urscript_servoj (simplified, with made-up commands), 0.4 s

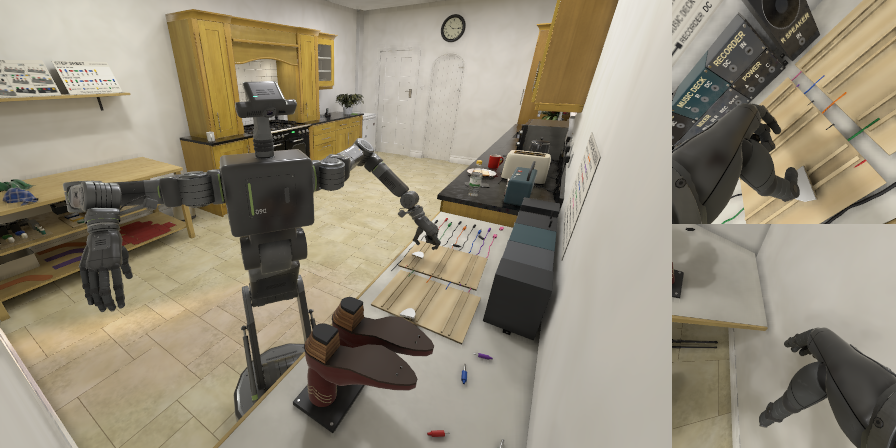R joints 99 107 -81 136 -97 71 -150, 298 -397 326, 0 0 -100, 100 1 0, 96, tips 15 -12 123, 21 106 124, 4 106 125, -13 107 122, -28 104 102. L joints 85 140 -123 104 93 -17 -13, 52 646 88, 0 1 -100, -86 -51 -1, 36, tips 15 -12 112, 15 -81 112, 6 -44 75, -9 -40 66, -21 -39 59. Torso joints 393. Base. Camera 1022 -129 778, -84 31 -44, 35 94 0
right: servoj([1.7211, 1.8742, -1.4142, 2.3719, -1.6974, 1.2419, -2.6181])
right: rq_move(0)
right: set_thumb([0.015, -0.012, 0.123])
right: set_index([0.021, 0.106, 0.124])
right: set_middle([0.004, 0.106, 0.125])
right: set_ring([-0.013, 0.107, 0.122])
right: set_little([-0.028, 0.104, 0.102])
left: servoj([1.4866, 2.4436, -2.1497, 1.8116, 1.6299, -0.2959, -0.2278])
left: rq_move(160)
left: set_thumb([0.015, -0.012, 0.112])
left: set_index([0.015, -0.081, 0.112])
left: set_middle([0.006, -0.044, 0.075])
left: set_ring([-0.009, -0.040, 0.066])
left: set_little([-0.021, -0.039, 0.059])
set_torso([0.393])
set_base([0.000, 0.000, 0.0000])

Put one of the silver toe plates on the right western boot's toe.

right: servoj([1.7200, 1.8713, -1.4152, 2.3699, -1.6993, 1.2411, -2.6170])
left: servoj([1.5930, 2.5333, -2.2176, 1.6967, 1.9257, -0.3500, -0.6584])
left: set_little([-0.021, -0.039, 0.060])
